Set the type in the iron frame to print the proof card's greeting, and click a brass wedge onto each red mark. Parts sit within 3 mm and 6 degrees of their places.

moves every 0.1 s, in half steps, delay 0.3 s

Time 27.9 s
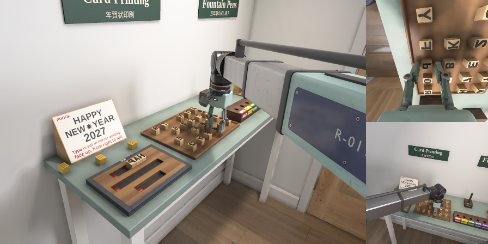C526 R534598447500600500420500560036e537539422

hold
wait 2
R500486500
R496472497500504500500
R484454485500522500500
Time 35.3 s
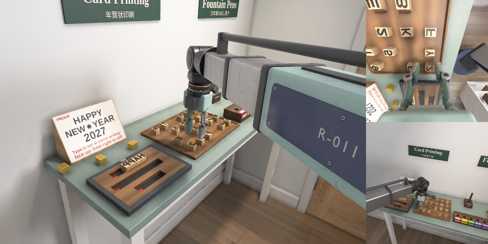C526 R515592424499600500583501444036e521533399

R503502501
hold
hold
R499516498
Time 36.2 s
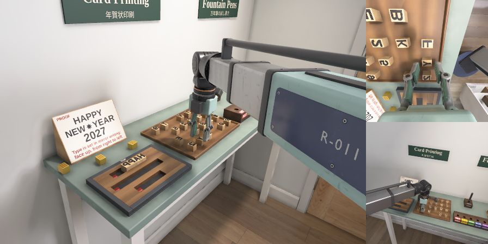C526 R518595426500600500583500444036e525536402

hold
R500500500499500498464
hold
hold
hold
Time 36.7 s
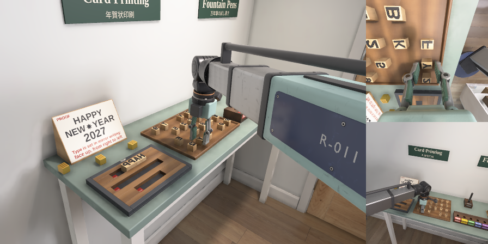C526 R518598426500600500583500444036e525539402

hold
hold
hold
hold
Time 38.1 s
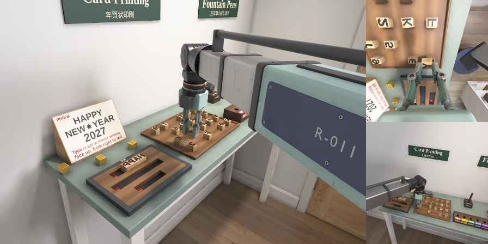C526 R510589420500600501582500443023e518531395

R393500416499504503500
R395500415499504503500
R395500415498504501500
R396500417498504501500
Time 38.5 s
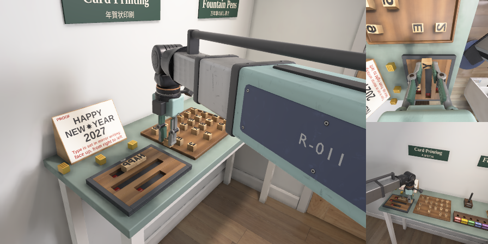C526 R491589404501600501581500441023e503530383

R403504423500504500500
R413506431
R435512449
R458514467498502501500
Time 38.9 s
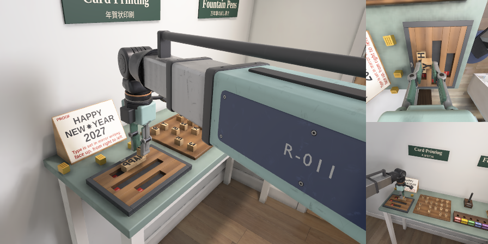C526 R475589392500600500580500439023e489530371

R478512482
hold
hold
hold
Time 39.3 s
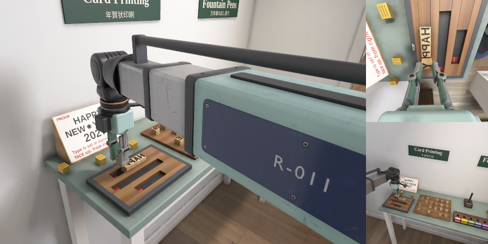C526 R463591383500600500579500438023e479532363

hold
R500510500
R500518500
R500526500
R500526500
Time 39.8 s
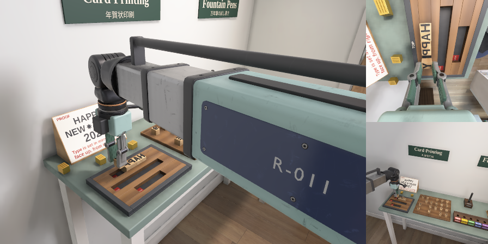C526 R462591382500600500578500438023e478532363

R500526500
R501524502
R504518503
R504512505
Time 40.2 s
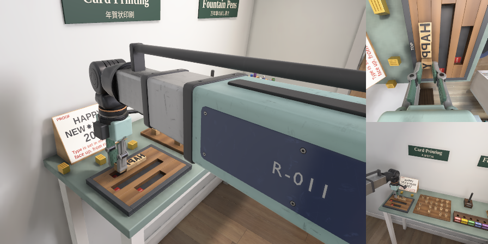C526 R462594382500600500578500438023e478535363

R504508505
R502504504
R501502502
hold
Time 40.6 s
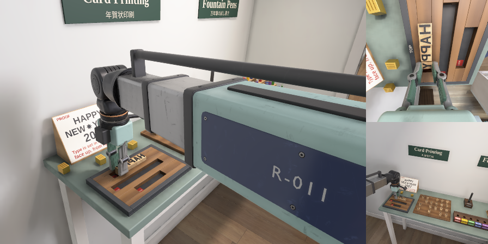C526 R463598382500600500578500438023e478538363

hold
R500500500500500500510
R500500500500500500507
hold
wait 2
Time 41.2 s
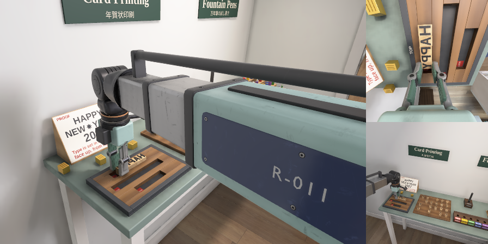C526 R463598383500600500578500438023e478538364

hold
R500494500
R500482500
R509468514
R524458537
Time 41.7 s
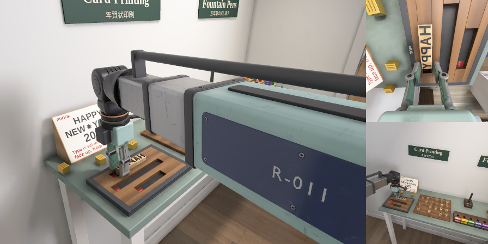C526 R463598383500600500578500438030e478538364

R544460568500500500506
R560474593
R569488611
R575496619
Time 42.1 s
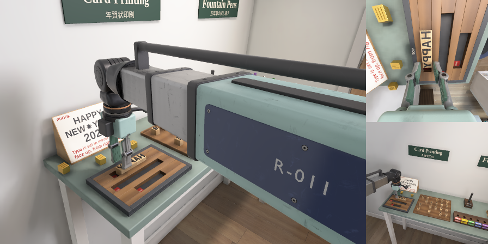C526 R465593386500600500578500438030e479535365

R579500622
R579500622502498499500
R579500622
R580500624
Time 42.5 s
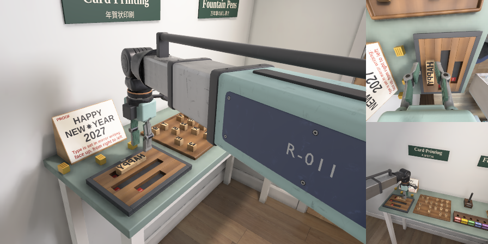C526 R475591401500600500578500438036e488532380

R580500624
R580500624
R579500622
R579500622
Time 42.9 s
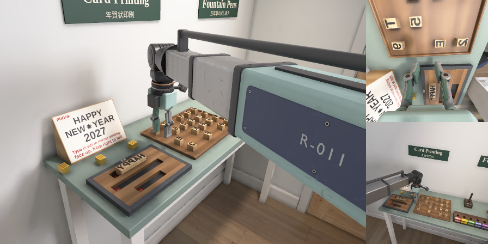C526 R489591424500600500579500439036e498532399

R579500622
R579500622
R579500622
R580500624
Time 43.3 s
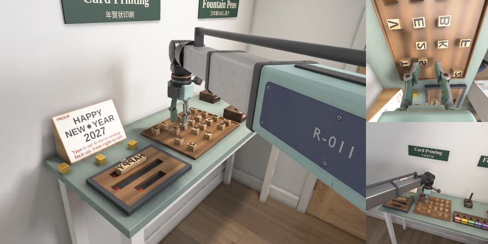C526 R502591444500600500579500439036e509532418

R575502619500498500500
R572504612
R559510591
R542516564
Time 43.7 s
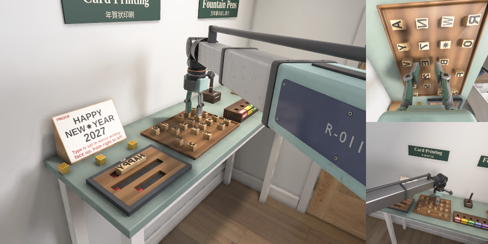C526 R514591461500600500579500439036e520532437

R524516535
R510512517
hold
R501502502
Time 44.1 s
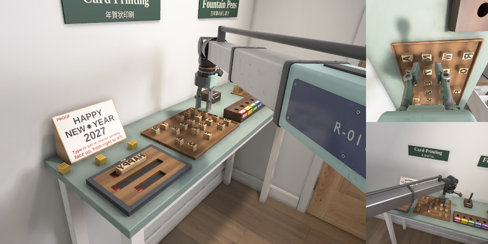C526 R525593478500600500580500439036e529534453

hold
hold
R499514498
R499528498500502500500
R499530498
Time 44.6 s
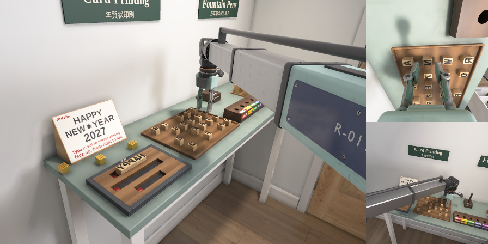C526 R526594479500600500580500439036e530535455

R500522500
R500512500
hold
R500502500
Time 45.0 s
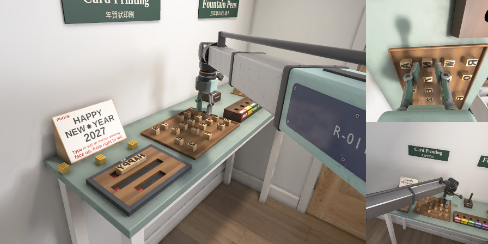C526 R526597479500600500579500439036e530538455

R500500500500500500464
hold
hold
hold
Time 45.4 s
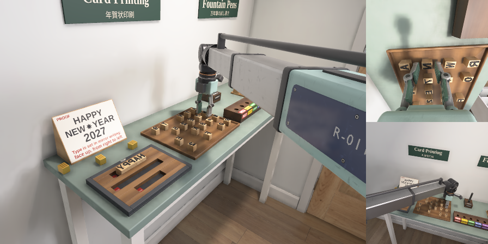C526 R526598479500600500579500439036e530539455

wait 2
R500486500
R498472496
R489454477
R478446449
